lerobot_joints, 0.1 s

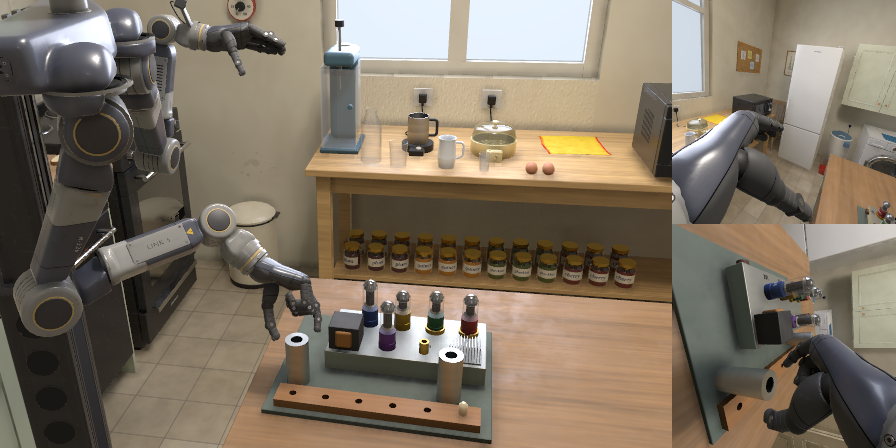R joints -12 -19 -12 116 -44 -67 8, 369 -216 122, 8 -57 -82, 99 14 0, 41, tips 15 8 124, 15 86 125, 6 44 74, -10 40 66, -21 39 60. L joints 82 39 -14 133 83 -92 42, 366 308 512, 58 -60 -55, -81 -44 -38, 96, tips 15 12 123, 21 -106 124, 4 -106 125, -13 -107 122, -28 -104 102. Torso joints 750. Base. Camera 281 -1220 797, 15 89 -42, 99 -17 -2
{"right_j1.pos": -11.9, "right_j2.pos": -19.3, "right_j3.pos": -11.5, "right_j4.pos": 115.9, "right_j5.pos": -44.0, "right_j6.pos": -67.1, "right_j7.pos": 8.0, "right_grip.pos": 43, "right_thumb_x.pos": 14.6, "right_thumb_y.pos": 8.4, "right_thumb_z.pos": 123.9, "right_index_x.pos": 15.1, "right_index_y.pos": 85.9, "right_index_z.pos": 125.4, "right_middle_x.pos": 6.4, "right_middle_y.pos": 43.6, "right_middle_z.pos": 73.8, "right_ring_x.pos": -10.0, "right_ring_y.pos": 40.0, "right_ring_z.pos": 66.2, "right_little_x.pos": -21.0, "right_little_y.pos": 38.8, "right_little_z.pos": 59.7, "left_j1.pos": 81.9, "left_j2.pos": 38.9, "left_j3.pos": -14.0, "left_j4.pos": 133.2, "left_j5.pos": 83.5, "left_j6.pos": -92.2, "left_j7.pos": 41.9, "left_grip.pos": 100, "left_thumb_x.pos": 15.0, "left_thumb_y.pos": 12.0, "left_thumb_z.pos": 123.1, "left_index_x.pos": 21.1, "left_index_y.pos": -105.6, "left_index_z.pos": 124.2, "left_middle_x.pos": 4.0, "left_middle_y.pos": -106.2, "left_middle_z.pos": 125.3, "left_ring_x.pos": -12.6, "left_ring_y.pos": -106.9, "left_ring_z.pos": 121.5, "left_little_x.pos": -28.2, "left_little_y.pos": -104.4, "left_little_z.pos": 102.2, "t1.pos": 750.4, "forward.pos": 0.0, "left.pos": 0.0, "turn_left.pos": 0.0}

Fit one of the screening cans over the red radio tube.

{"right_j1.pos": -11.8, "right_j2.pos": -19.3, "right_j3.pos": -11.4, "right_j4.pos": 115.4, "right_j5.pos": -44.0, "right_j6.pos": -66.6, "right_j7.pos": 8.4, "right_grip.pos": 42, "right_thumb_x.pos": 15.1, "right_thumb_y.pos": 10.9, "right_thumb_z.pos": 123.9, "right_index_x.pos": 15.1, "right_index_y.pos": 83.9, "right_index_z.pos": 125.4, "right_middle_x.pos": 6.4, "right_middle_y.pos": 43.7, "right_middle_z.pos": 73.9, "right_ring_x.pos": -10.0, "right_ring_y.pos": 40.1, "right_ring_z.pos": 66.2, "right_little_x.pos": -20.7, "right_little_y.pos": 38.7, "right_little_z.pos": 59.7, "left_j1.pos": 81.9, "left_j2.pos": 38.9, "left_j3.pos": -14.0, "left_j4.pos": 133.3, "left_j5.pos": 83.4, "left_j6.pos": -92.2, "left_j7.pos": 41.9, "left_grip.pos": 100, "left_thumb_x.pos": 15.0, "left_thumb_y.pos": 12.0, "left_thumb_z.pos": 123.1, "left_index_x.pos": 21.1, "left_index_y.pos": -105.6, "left_index_z.pos": 124.2, "left_middle_x.pos": 4.0, "left_middle_y.pos": -106.2, "left_middle_z.pos": 125.3, "left_ring_x.pos": -12.6, "left_ring_y.pos": -106.9, "left_ring_z.pos": 121.5, "left_little_x.pos": -28.2, "left_little_y.pos": -104.3, "left_little_z.pos": 102.2, "t1.pos": 750.3, "forward.pos": 0.0, "left.pos": 0.0, "turn_left.pos": 0.0}
